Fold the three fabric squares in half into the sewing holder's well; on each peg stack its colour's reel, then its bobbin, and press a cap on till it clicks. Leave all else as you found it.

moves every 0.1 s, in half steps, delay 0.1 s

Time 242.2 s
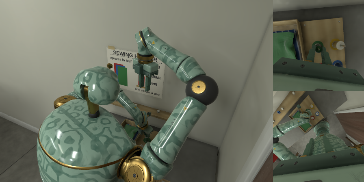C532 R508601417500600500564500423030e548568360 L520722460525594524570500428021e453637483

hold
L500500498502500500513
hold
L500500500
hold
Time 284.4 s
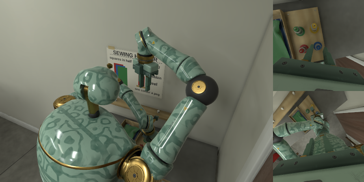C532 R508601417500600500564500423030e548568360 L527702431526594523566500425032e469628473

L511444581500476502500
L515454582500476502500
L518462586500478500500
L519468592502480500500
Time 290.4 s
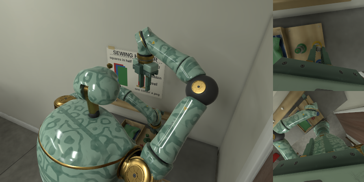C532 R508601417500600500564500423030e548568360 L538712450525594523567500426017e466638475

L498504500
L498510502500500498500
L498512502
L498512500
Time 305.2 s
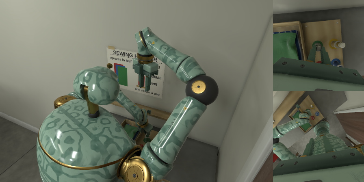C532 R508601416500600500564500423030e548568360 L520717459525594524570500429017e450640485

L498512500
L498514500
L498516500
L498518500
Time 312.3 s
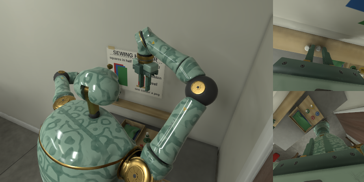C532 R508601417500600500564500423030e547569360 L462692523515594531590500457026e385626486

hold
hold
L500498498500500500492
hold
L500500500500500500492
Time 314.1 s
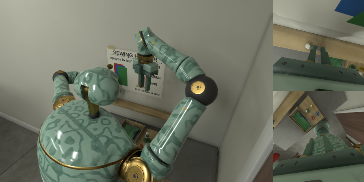C532 R508601417500600500564500423030e547569360 L462688521515594531590500457017e384625486

L511494433500502500500
L532500430498506500500
L559504429498512502500
L575508429500516500500e573486526
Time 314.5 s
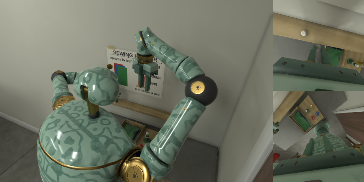C532 R507601416500600500564500423030e547569360 L464687508516594531589500455017e384625485

L579510428500516500500
L577510428500516498500
L571512425498514500500
L567512426498512500500
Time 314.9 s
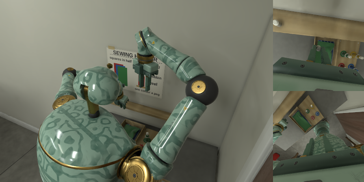C532 R508601417500600500564500423030e548568360 L480689493518594529584501445017e400623491

L565514426500512498500
L563514425500512498500
L563516425500512500500
L563518425500510500500
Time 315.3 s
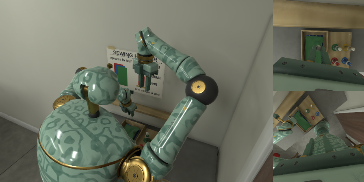C532 R508601417500600500564500423030e548568360 L494692477521594527579501438017e419623493

L561520425500510498500
L559520425498512498500
L556522422498512498500
L553524424500510500500
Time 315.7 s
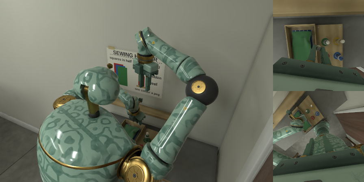C532 R508601417500600500564500423030e548568360 L507697460523594525573501432017e439625490

L551528423500510500500
L549528425500512498500
L543530426498512498500
L536530433498510500500
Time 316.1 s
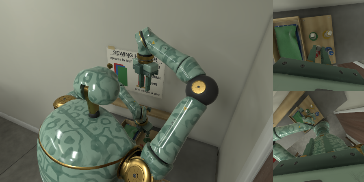C532 R508601417500600500564500423030e548568360 L518703444524594524568501427017e457629482

L527528448500508500500
L519524459500506498500
L513518470500504498500
L508512477
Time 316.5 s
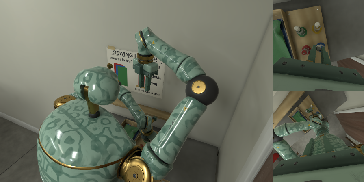C532 R508601417500600500564500423030e548568360 L525709432526594522564500423017e467634474

L507510485500502500500
L504508489
L501504492500502500500
hold
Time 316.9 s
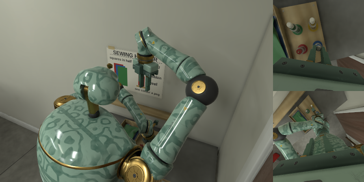C532 R508601417500600500564500423030e548568360 L526711428526594521562500422017e470637472

hold
hold
hold
L500498500
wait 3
L500506500
L500512500
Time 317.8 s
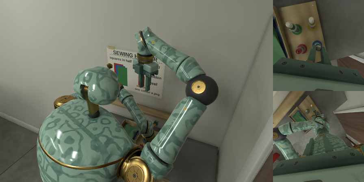C532 R508601417500600500564500423030e548568360 L526711428527594521562500422017e470637471

L498512500
L498510500
L500508500
L500504500
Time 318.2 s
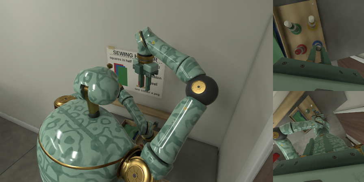C532 R508601417500600500564500423030e548568360 L526714428526594521562500422017e470639471

L500504500
L498504500
L498504500
hold
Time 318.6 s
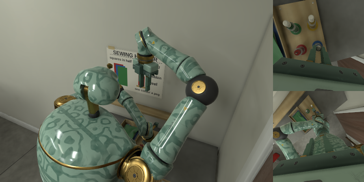C532 R508601417500600500564500423030e548568360 L526715428527594521562500422017e470639471

L500504498
L500504498
hold
hold
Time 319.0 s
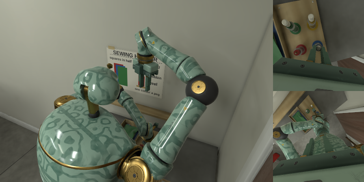C532 R508601417500600500564500423030e548568360 L526716428527594521562500422017e470640471

L500502500
L500506500
L498506500
L498504500
L498506500
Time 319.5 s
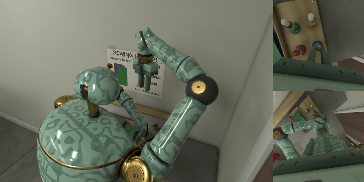C532 R508601417500600500564500423030e548568360 L526717428527594521562500422017e470641471

L500508500
L500512500
L498512500
L498514500
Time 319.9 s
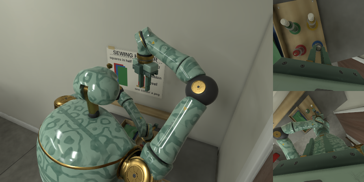C532 R507601417500600500564500423030e548568360 L526717428527594522562500422017e470641471

L498516500
L498518500
hold
hold
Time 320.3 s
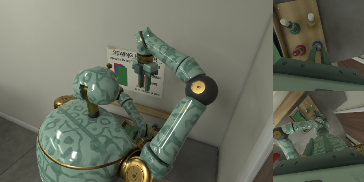C532 R507601416500600500564500423030e548568360 L526718428528594522562500422017e470641471

L498514500
hold
L498512500
L498508500
L498506500
L498504500
L498502500
L498498500
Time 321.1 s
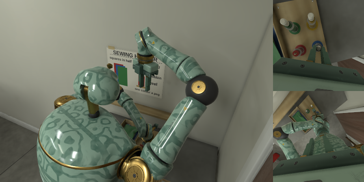C532 R508601417500600500564500423030e548568360 L526718428527594522562500422017e470642471

L498496500
L498494500
hold
hold
L498494500500500500513
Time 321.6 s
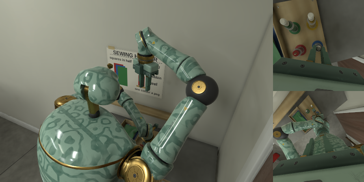C532 R508601417500600500564500423030e548568360 L526718428527594521562500422017e470641471

hold
hold
hold
hold
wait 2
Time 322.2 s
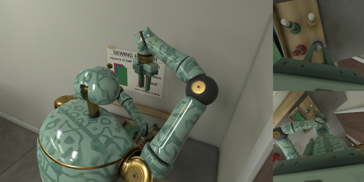C532 R508601417500600500564500423030e548568360 L526717428527594521562500422030e470641471

L500492500
L500482500
L500472498
L498466498
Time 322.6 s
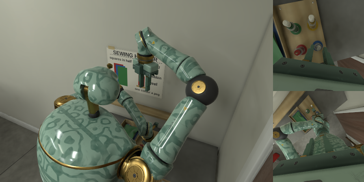C532 R508601417500600500564500423030e548568360 L526715428527594521562500422030e470640471

L498458498
L496454499
L486454510500498500500
L473458526500494500500
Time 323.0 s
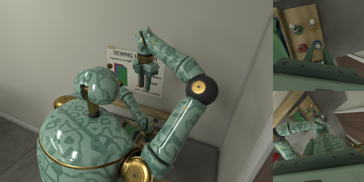C532 R508601417500600500564500423030e548568360 L526706428527594521562500422030e470634472

L456462543500492500500
L444466555500490500500
L434472566500488500500
L427476573500486502500
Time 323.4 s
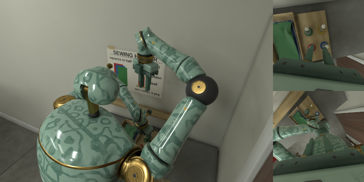C532 R508601417500600500564500423030e548568360 L516698438526594523567499426030e461626480

L425478574500486502500
L427478575502486502500
L433482572502486502500
L440482569500488502500
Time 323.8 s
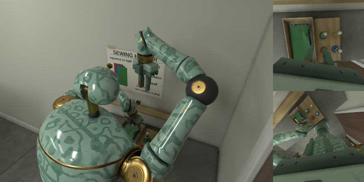C532 R508601417500600500564500423030e548568360 L501693454523594525574500433030e441621489

L444482566500490500500
L446482566502490500500
L446484568502490502500
L446484568500490502500
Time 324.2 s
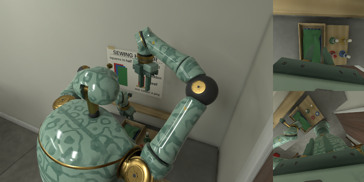C532 R508601417500600500564500423030e548568360 L489689469521594527579500438030e420620492

L448484568500490500500
L448484568502490500500
L450486571502492502500
L449488573500492502500
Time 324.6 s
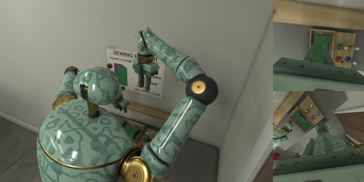C532 R508601417500600500564500423030e548568360 L478686484519594528583500444030e401621491

L449488573500490500500
L452490571502490500500
L453492571502492500500
L454494569500492502500
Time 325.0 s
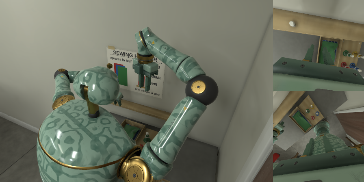C532 R507601417500600500564500423030e548568360 L468684499518594529586500449030e387623487

L454496569500492502500
L456500568502492500500
L461508560502494500500
L469514550500496500500
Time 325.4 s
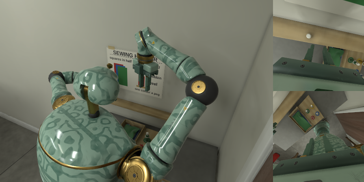C532 R508601417500600500564500423030e548568360 L458683514516594530589500454030e379625483

L477514539500496500500
L483512530
L488510520502498500500
L492508513
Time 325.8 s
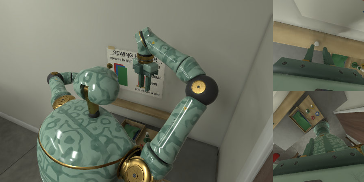C532 R508601417500600500564500423030e548568360 L454686523515594530590500456030e377626482

L495504507
hold
hold
L500498498
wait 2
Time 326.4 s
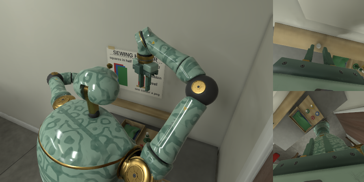C532 R508601417500600500564500423030e548568360 L453687524515594531590500456030e377626482

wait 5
L500502500
L500506502
L502510502
L502512502
L502514502
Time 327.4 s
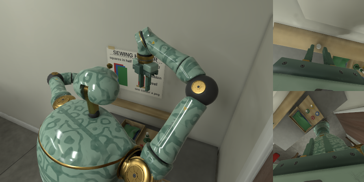C532 R508601417500600500564500423030e548568360 L453689524515594531590500456030e377626482

L501514504
L501512504
L502508502
hold
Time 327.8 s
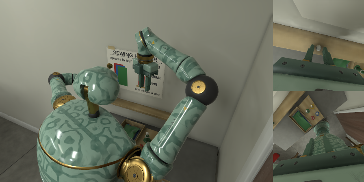C532 R508601417500600500564500423030e548568360 L454692525515594531590500456030e378627483

L500500500
hold
hold
L500498498500500500492
hold
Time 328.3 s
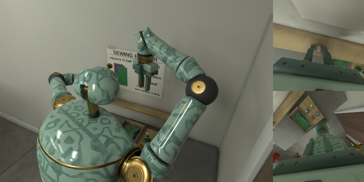C532 R508601417500600500564500423030e548568360 L454692526515594531590500456030e379627483

hold
L500500500500500500492
hold
L498500500500500500492
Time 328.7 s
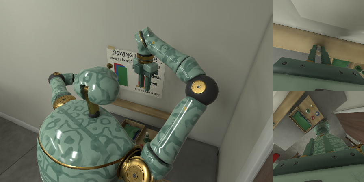C532 R508601417500600500564500423030e548568360 L454692526515594531590500456017e379627483

hold
hold
L500500498
Le504492503
hold
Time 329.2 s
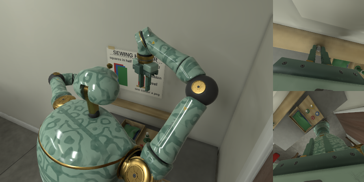C532 R508601417500600500564500423030e548568360 L454692526515594531590500456017e379627483

hold
hold
L498490498
L499482496
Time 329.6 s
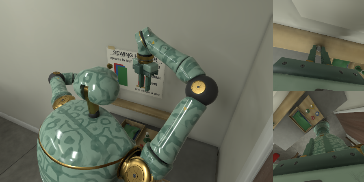C532 R508601417500600500564500423030e548568360 L454692525515594531590500456017e379626483

L497478493
L496480485
L496484465
L499488445
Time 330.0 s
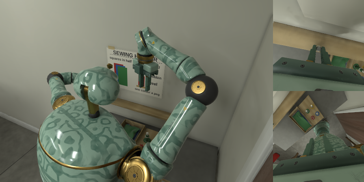C532 R508601417500600500564500423030e548568360 L453688523515594531590500456017e377626482

L519494434500504500500
L540502430500508500500
L563508427498514500500
L575510427498518500500
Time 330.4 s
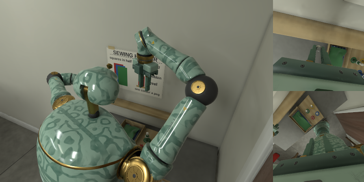C532 R507601417500600500564500423030e548568360 L459688509516594531588501453017e377626482

L573512425500518500500
L568512424500516500500e568490528
L564512424500514498500e571490524
L562514423498512498500
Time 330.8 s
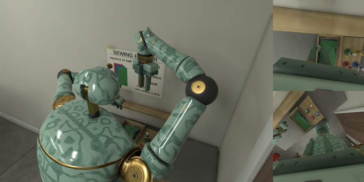C532 R508601417500600500564500423030e548568360 L474690493519594528582501442017e391624488

L562518423498512500500
L560520423500512500500
L558520423500512498500
L556522420498512498500
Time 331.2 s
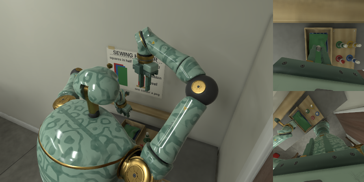C532 R508601417500600500564500423030e548568360 L487695476521594526576501435017e409624492

L554524422500512500500
L552526422500512500500
L550528421500512498500
L546530422498512498500
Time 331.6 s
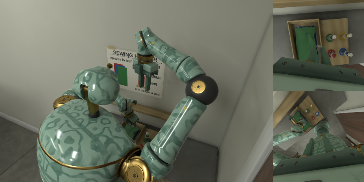C532 R508601417500600500564500423030e548568360 L498700459524594524571501429017e430627492

L539532427498510500500
L532532432500510500500
L523528445500508500500
L517524458500506500500
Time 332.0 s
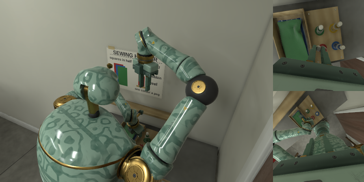C532 R508601417500600500564500423030e548568360 L506707444525594522565501424017e447632487

L511518471500506498500
L506514477
L505510483498502500500e513504492
L504506489
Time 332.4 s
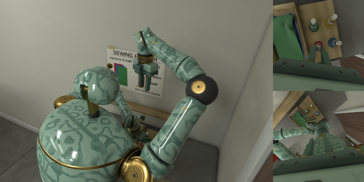C532 R508601417500600500564500423030e548568360 L508711438527594522563500422017e454636483

L501502494500502500500
hold
hold
L500500500
hold
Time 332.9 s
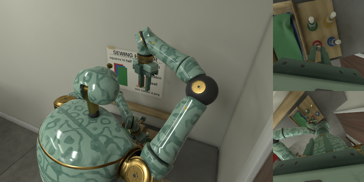C532 R508601417500600500564500423030e548568360 L508712437527594521562500421017e455636482

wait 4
L500504500
L500510500
L498514500
L498512500
